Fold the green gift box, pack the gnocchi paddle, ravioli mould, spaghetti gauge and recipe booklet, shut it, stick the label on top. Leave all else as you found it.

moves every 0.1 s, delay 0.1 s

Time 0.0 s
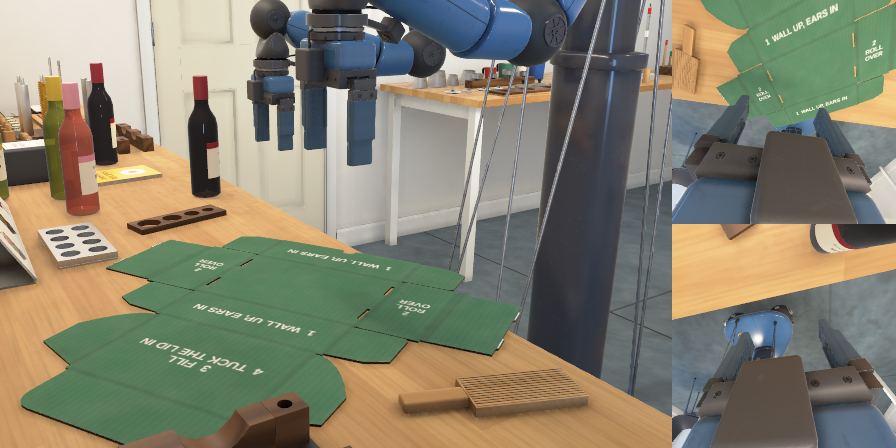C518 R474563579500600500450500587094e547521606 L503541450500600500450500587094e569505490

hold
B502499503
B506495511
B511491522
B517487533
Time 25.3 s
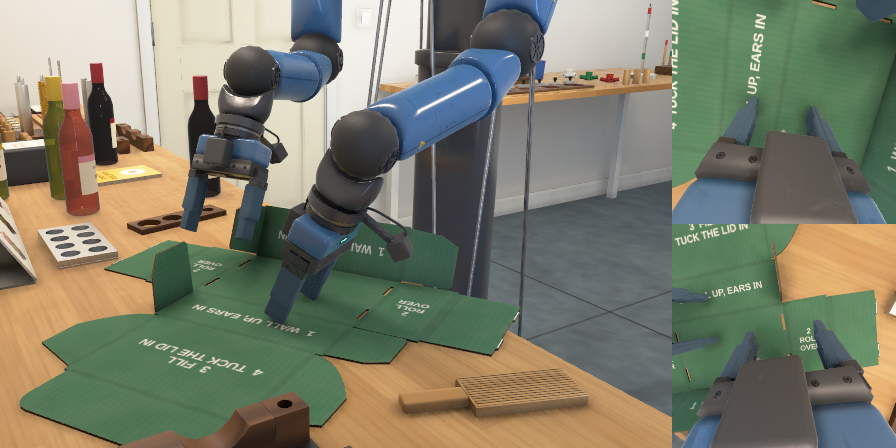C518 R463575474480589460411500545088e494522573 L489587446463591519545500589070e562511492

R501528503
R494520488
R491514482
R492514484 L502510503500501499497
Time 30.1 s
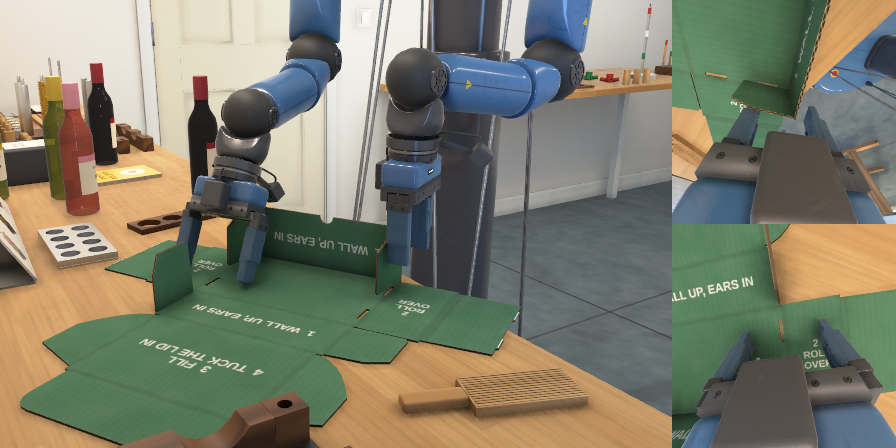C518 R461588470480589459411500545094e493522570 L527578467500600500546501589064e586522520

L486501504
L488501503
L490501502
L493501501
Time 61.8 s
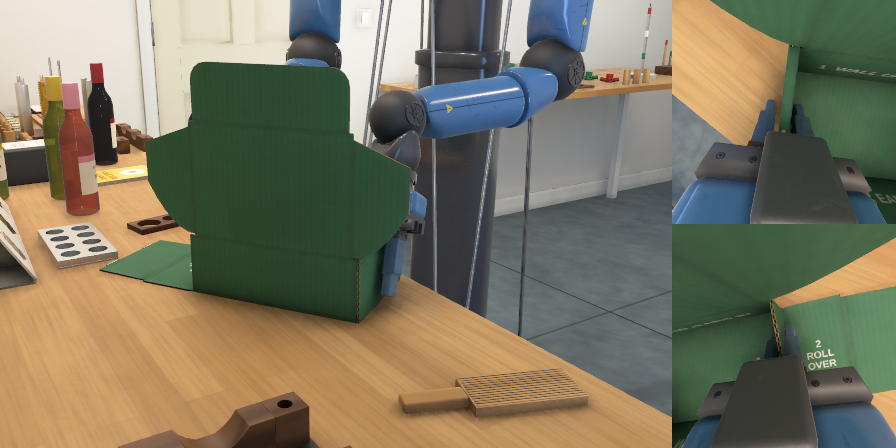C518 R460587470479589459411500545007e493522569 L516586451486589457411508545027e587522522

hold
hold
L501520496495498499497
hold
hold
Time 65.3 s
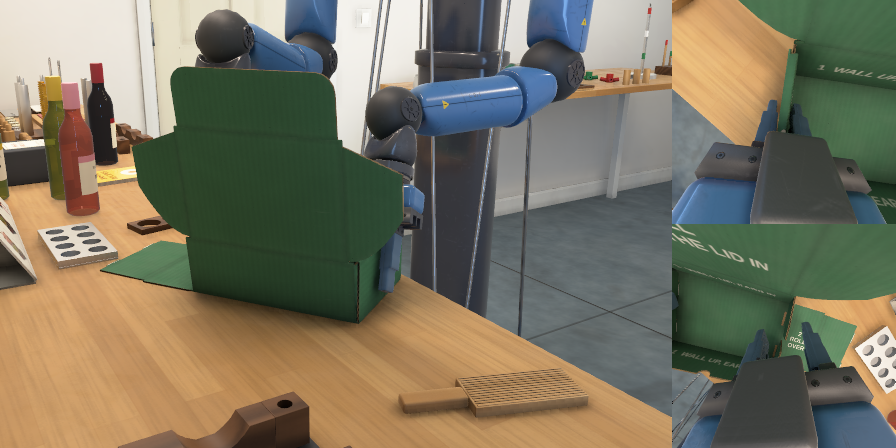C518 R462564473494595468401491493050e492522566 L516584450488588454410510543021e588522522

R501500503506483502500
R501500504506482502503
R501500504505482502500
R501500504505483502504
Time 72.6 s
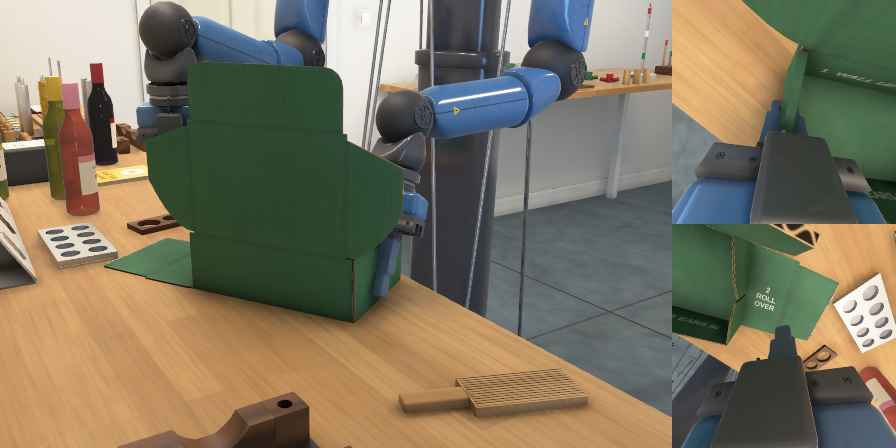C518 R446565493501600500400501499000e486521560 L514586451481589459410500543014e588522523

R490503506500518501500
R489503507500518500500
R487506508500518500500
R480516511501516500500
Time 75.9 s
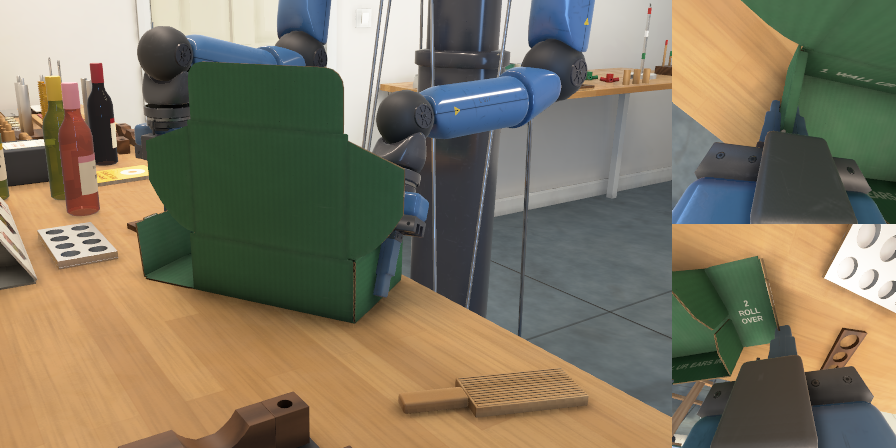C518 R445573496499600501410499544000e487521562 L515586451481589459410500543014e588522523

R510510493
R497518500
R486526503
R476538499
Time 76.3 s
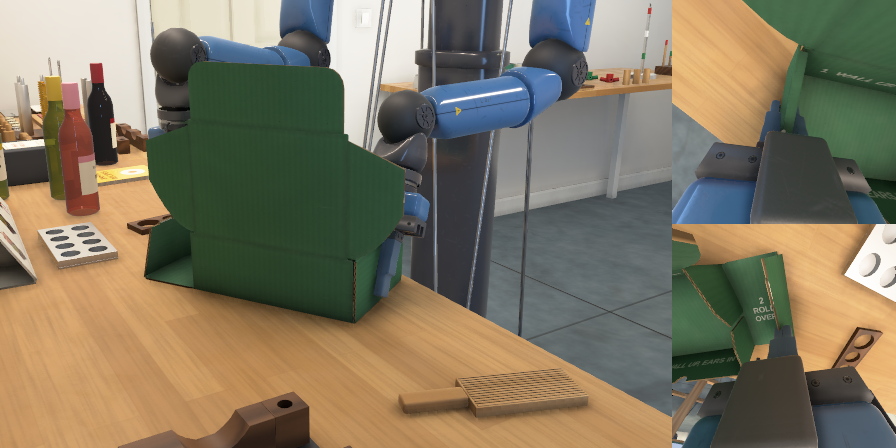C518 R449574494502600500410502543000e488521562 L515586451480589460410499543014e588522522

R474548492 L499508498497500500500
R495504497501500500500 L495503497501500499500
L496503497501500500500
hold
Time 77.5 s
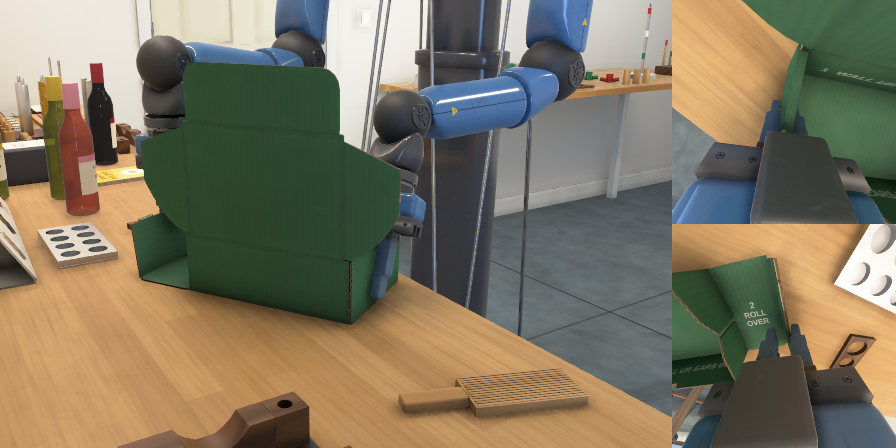C518 R444576494501600501410501544021e486521561 L514586450481590460410499543014e587522522

R502503500
R508501496499499500500
R515499493
R518498491
R516496491
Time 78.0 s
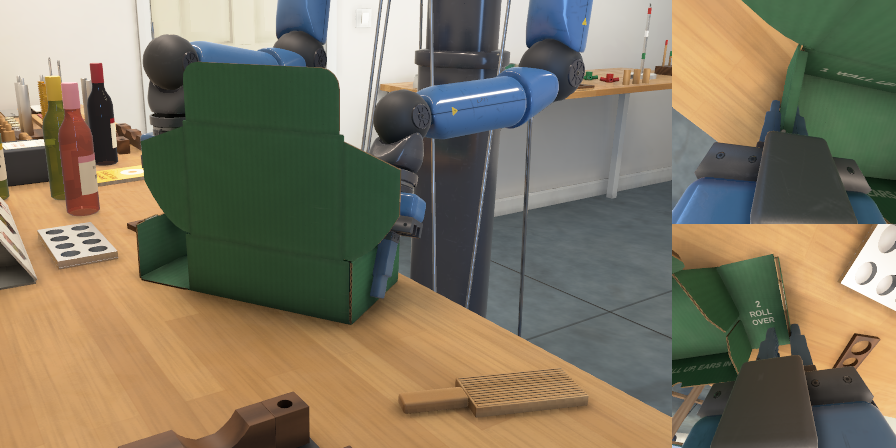C518 R448576492501600500410500543021e487521561 L514586450481590460410499543014e587522522

R507490495
R497485500
R487483504
R479483507500500500479
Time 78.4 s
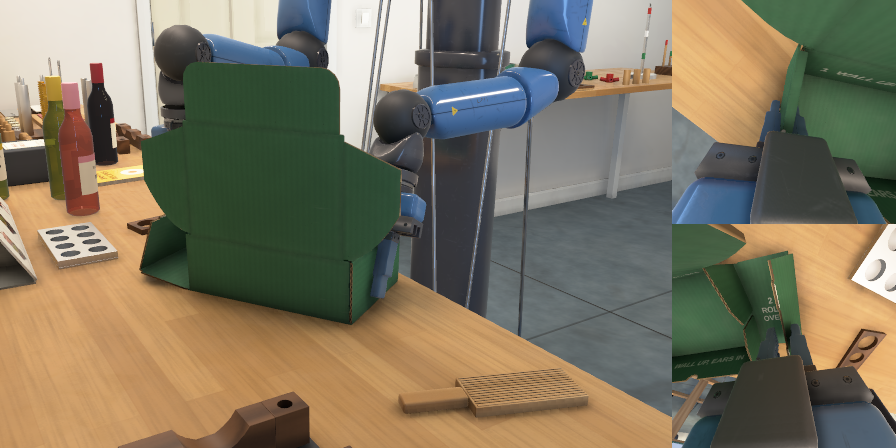C518 R451572490500600500410501543021e488521561 L514586450481590461410499543014e587522522

R469487509
R462494511
R467501511
R477507509
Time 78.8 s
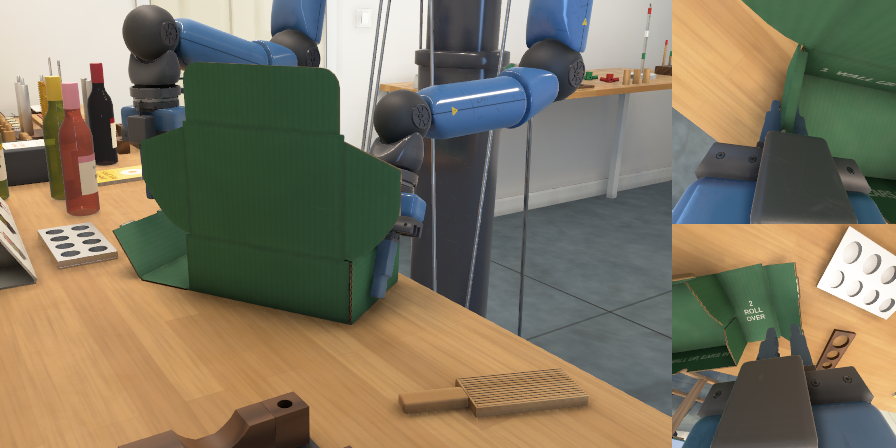C518 R438566495501600499410501543021e484520559 L514586450481590461410499543014e587522522

R488505505
R497502502
hold
hold
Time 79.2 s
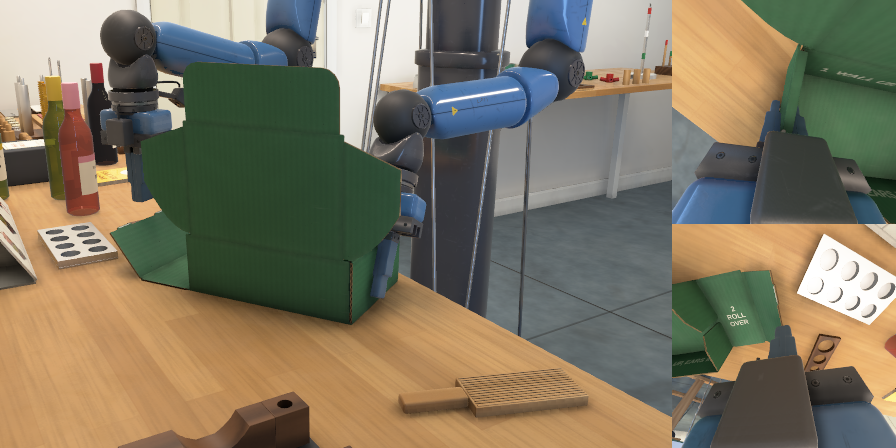C518 R432568497501600500410501543000e482520558 L514586450481590461410499543014e587522522

hold
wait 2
R501500501
hold
hold
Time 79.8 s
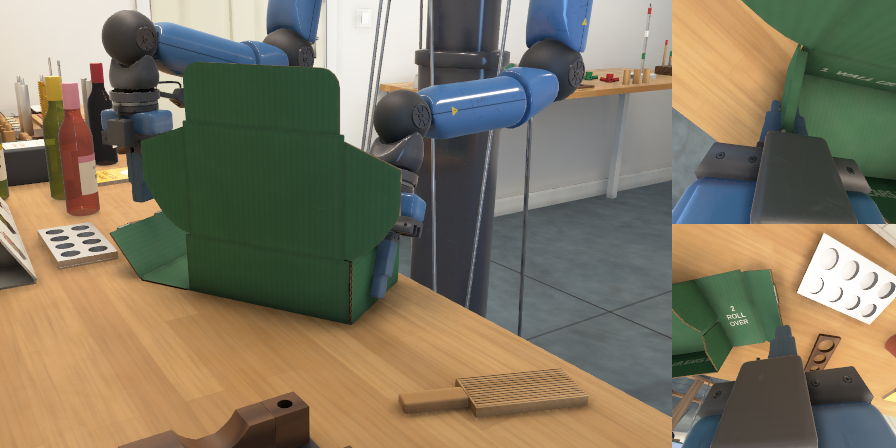C518 R432568497500600500410501543000e482520559 L514586450481590461410499543014e587522522

R499500500
R492503501
R485507502
R486514503500501501500
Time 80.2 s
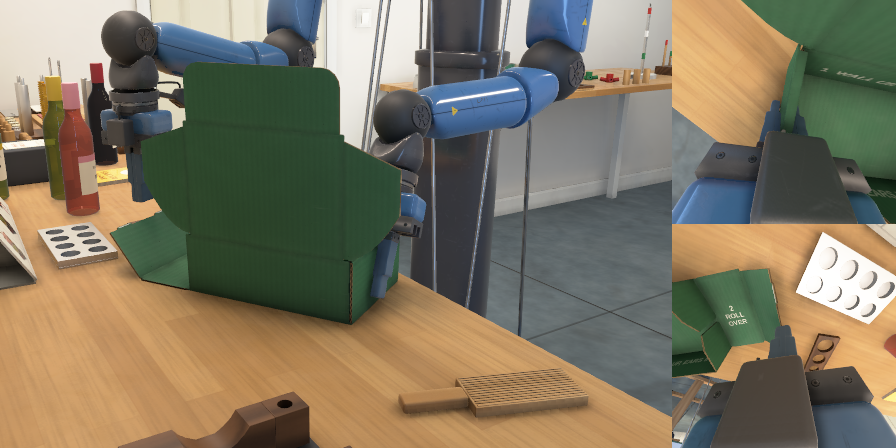C518 R431568498500600500410501543000e482520558 L514586450481590461410499543014e587522522

R491520504
R498521502500500500500
R503519498
R509512495
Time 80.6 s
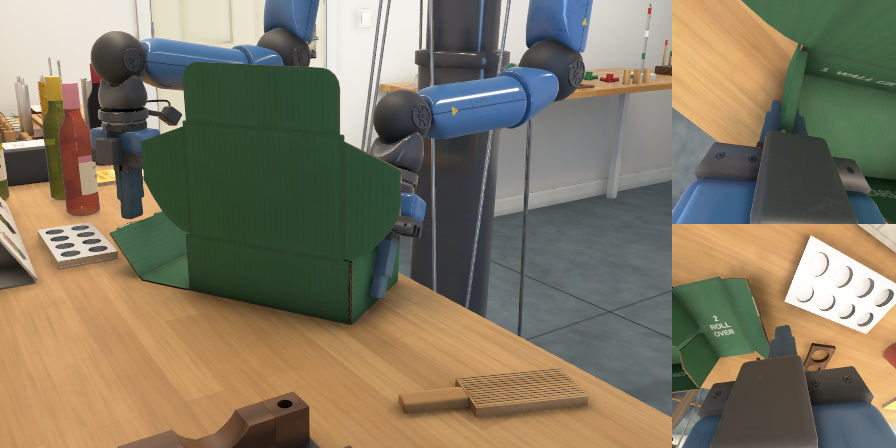C518 R426576499500600500410500544000e480520558 L514586450481590461410499543014e587522522

R514503493
R516496492
R517493492
R520492490
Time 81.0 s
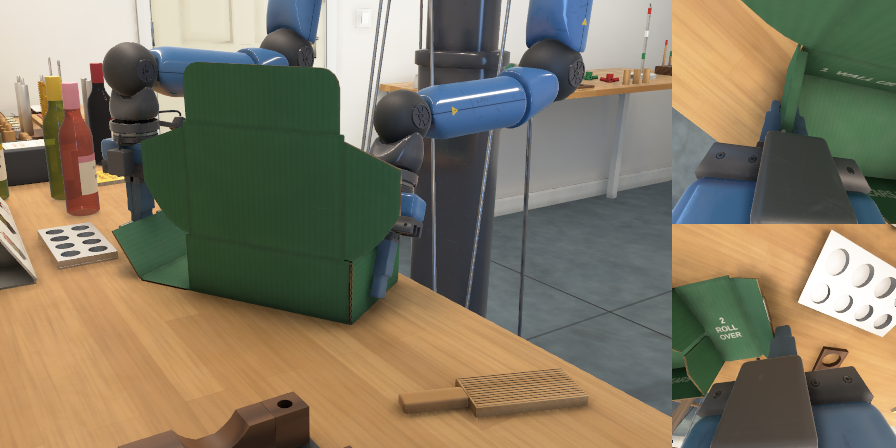C518 R432578496500600500410500544000e482520559 L514586450481590461410499543014e587522522

R523492488
R527494486
R528497486
R519500490
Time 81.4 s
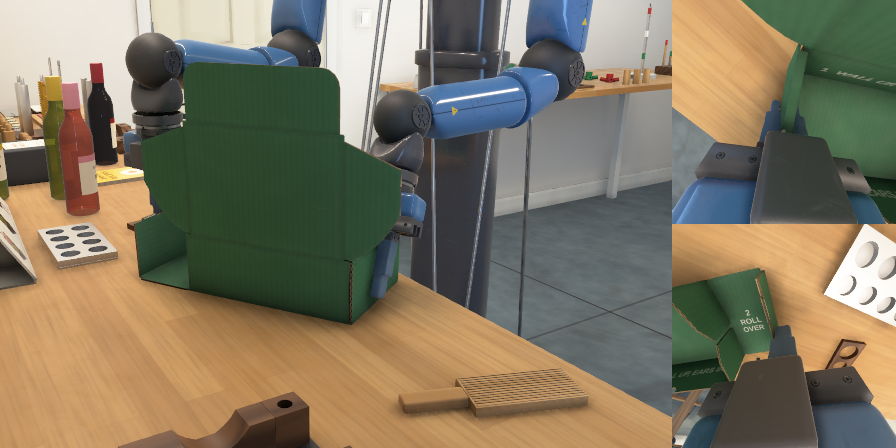C518 R442575492500600500410500544000e485520559 L514586450481590461410499543014e587522522

R508504496
R495511502
R486518506
R484523506
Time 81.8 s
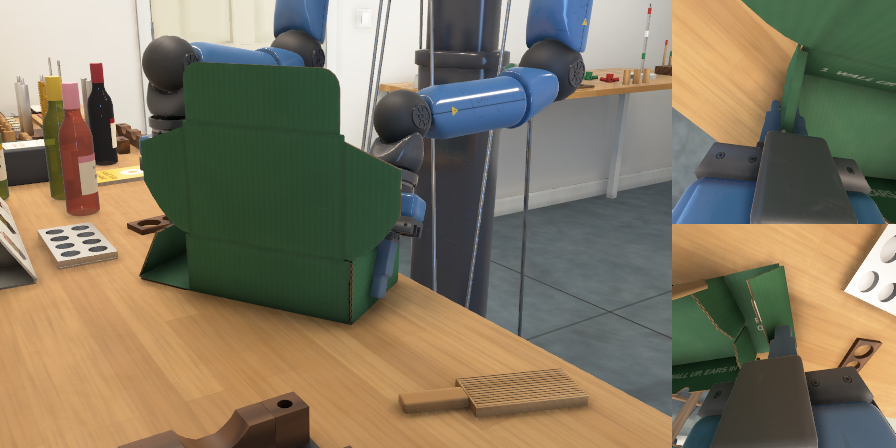C518 R446577490500600500410500544000e486520559 L514586450481590461410499543014e587522522

R487526504
R492524501
R498519499
R503510498
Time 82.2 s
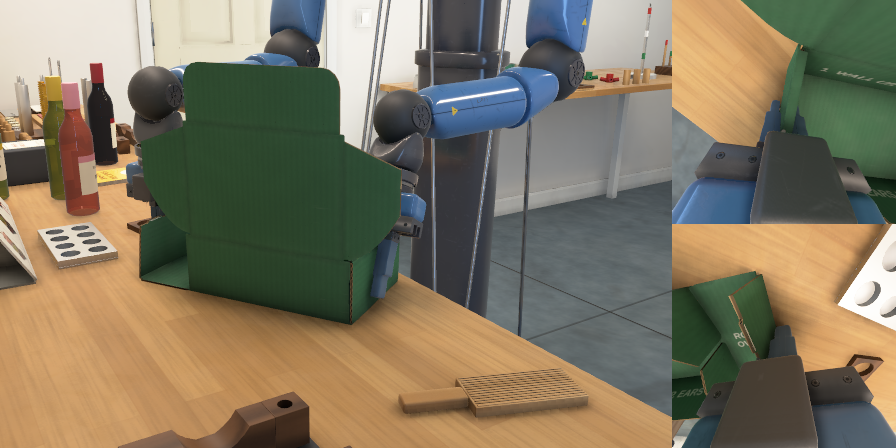C518 R440588492500600500410500544000e484520558 L514586450481590461410499543014e587522522

R507502497
R506497497498500497500
R504493498496500492500
R504491497494500488500
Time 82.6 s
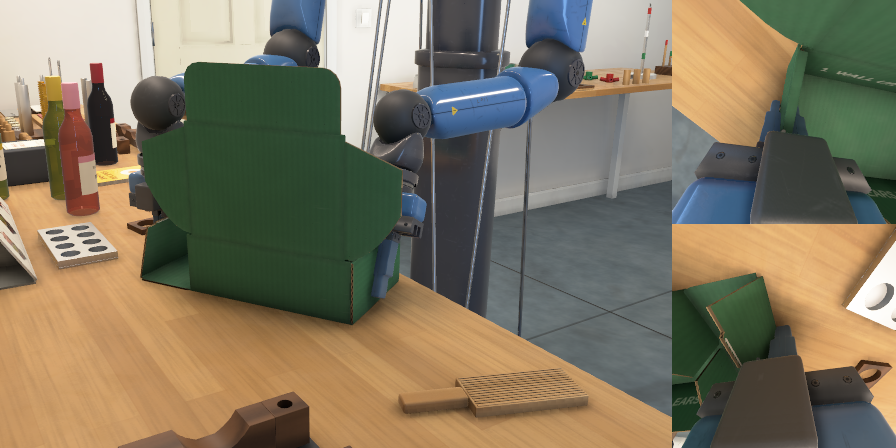C518 R442589491501600499410502544000e484520558 L514586450481590460410500543014e587522522

R505490497493500485500
R508488496492500483500
R510486495492500483520
R510486495492500483500
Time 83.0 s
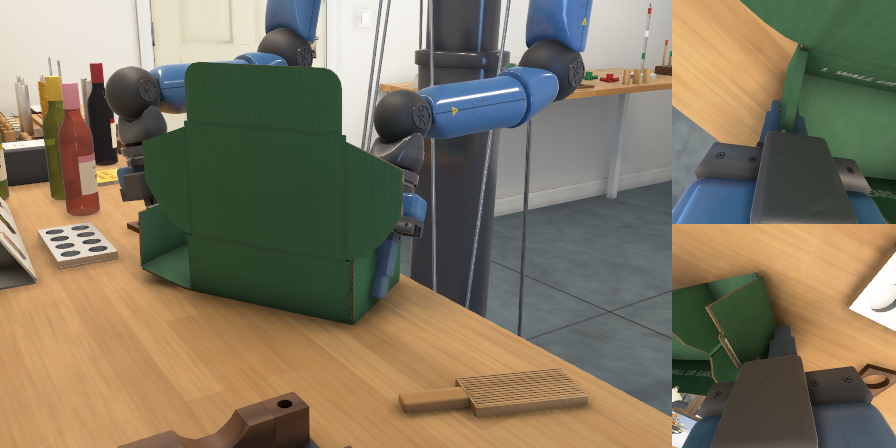C518 R443585490522597489413524543000e481519558 L514586450481590460410500543014e587522522

R509488495493500485540
R509490495494500488540
R509492496496500492540
R508492496498500496540
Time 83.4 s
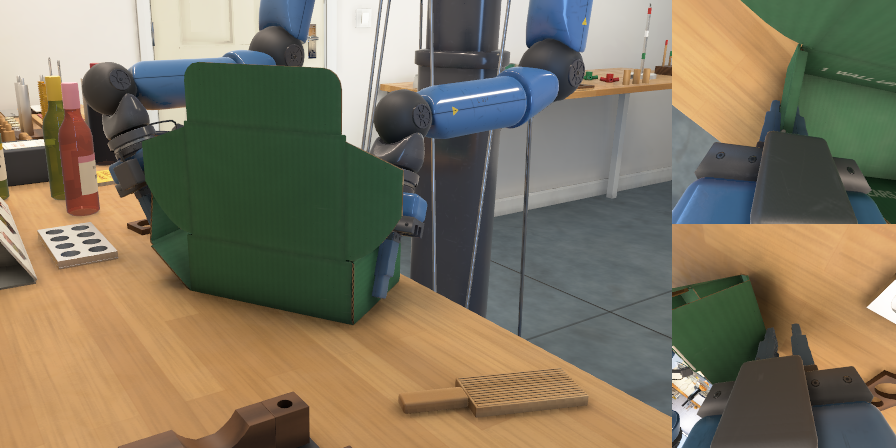C518 R446579489542588479420547539030e478519557 L514586450481590461410500543014e587522522

R508492496
R506488497
R505483498
R509484496
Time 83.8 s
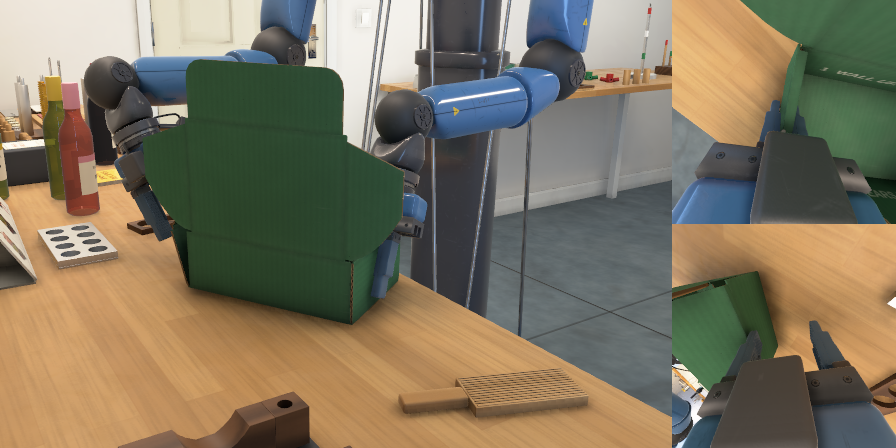C518 R449575487545587478422550538070e479519557 L514586450480590461410499543014e587522522

R514488493
R518493490
R522497489
R526499487
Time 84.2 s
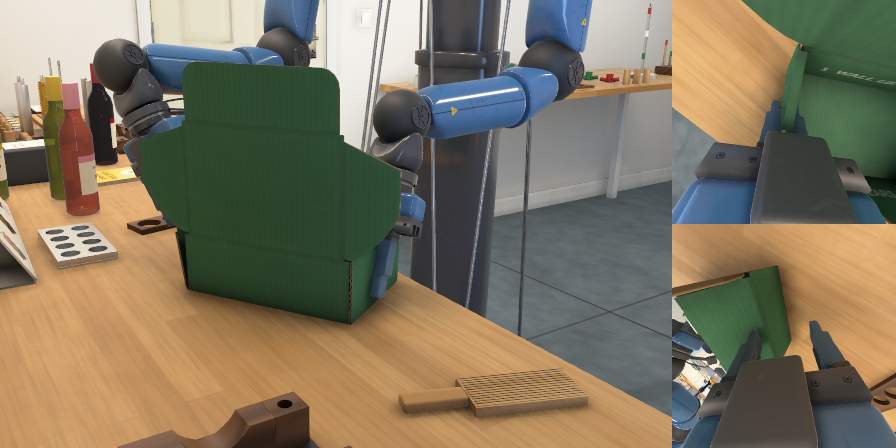C518 R455570485545587478422550538070e481520558 L514586450481590461410499543013e587522522

R528501486
R526502487
R521502490500500501496
R511505493502501507500
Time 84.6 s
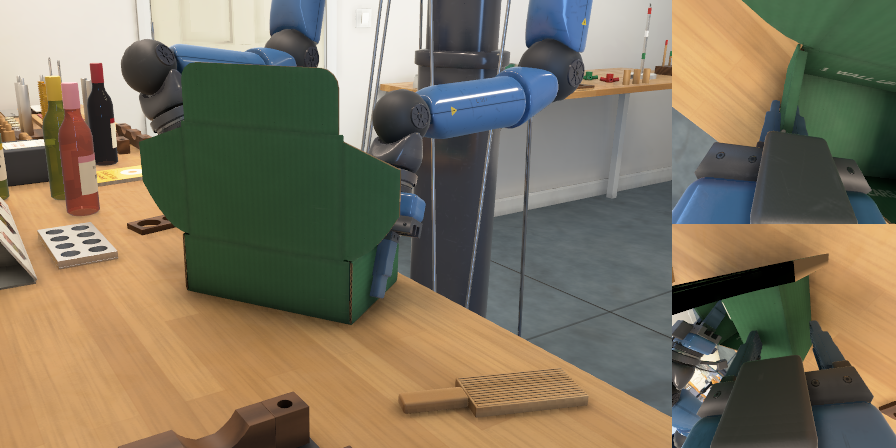C518 R466570479545587478422550538070e484520558 L514586450481590461410500543013e587522522

R503508496503502514490
R499509498503502517500
R498509498502502517483
R498509497500502517500
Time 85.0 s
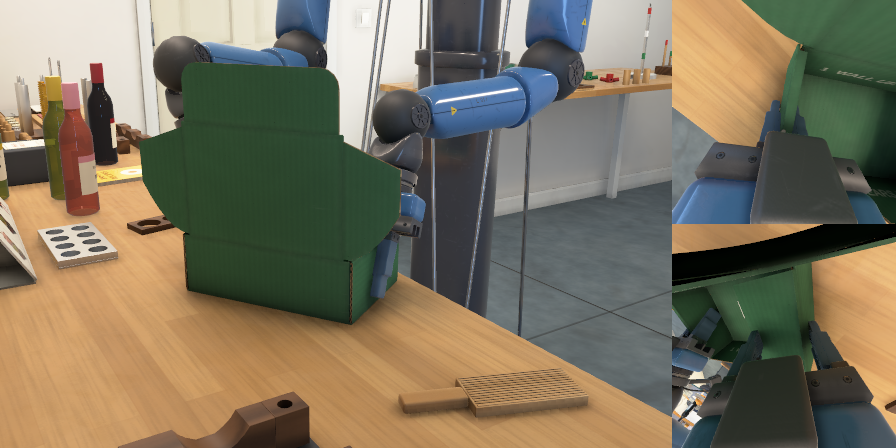C518 R469572477528594481415533541061e488521560 L514586450481590461409500543013e587522522

R498511497498502517489
R496512497496502517500
R496513497494501516490
R494514498491501515490
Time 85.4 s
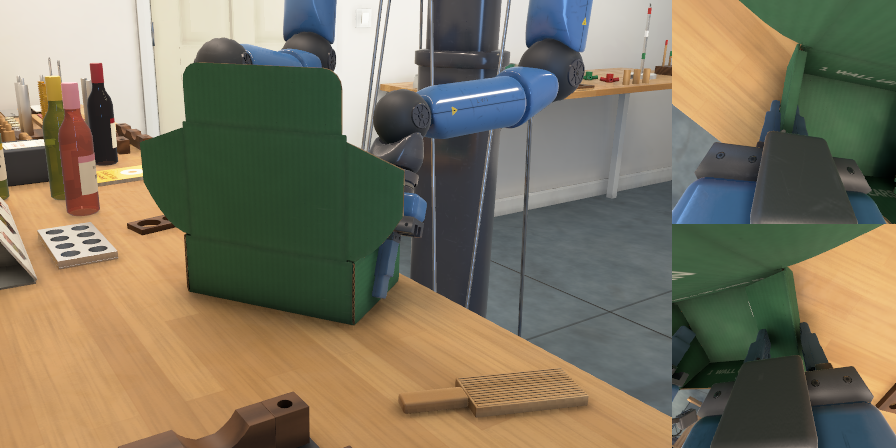C518 R467576477500598479411509544044e492521565 L514586450482590461409500542014e587522522

R493516499489500513473
R490515501490500514500
R491516502492500514500
R496514501495500509500
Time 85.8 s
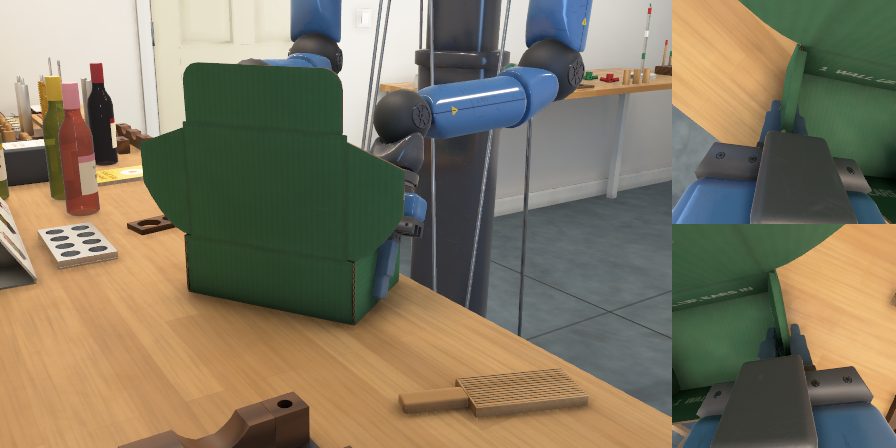C518 R462580477478591465410495543016e495522574 L514586450482590460409500542014e587522522

hold
R499510501501501502494
hold
hold
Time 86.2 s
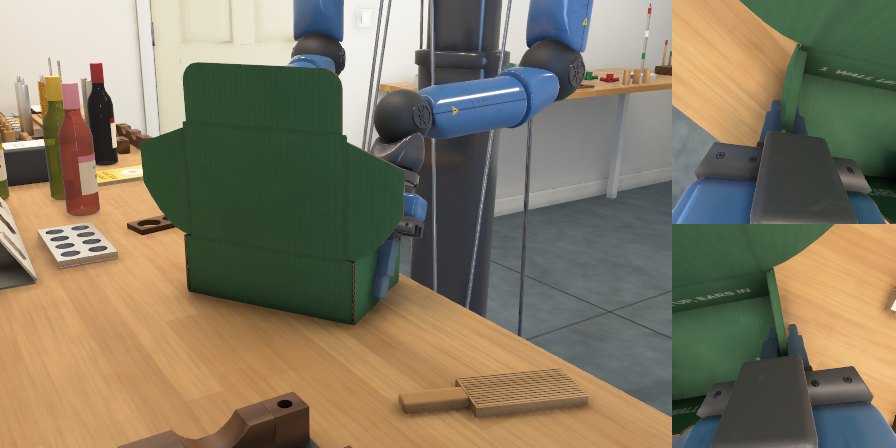C518 R461581477473588460410492543015e495522577 L514586450481590461409500542013e587522522

hold
hold
hold
R498512502502501502507
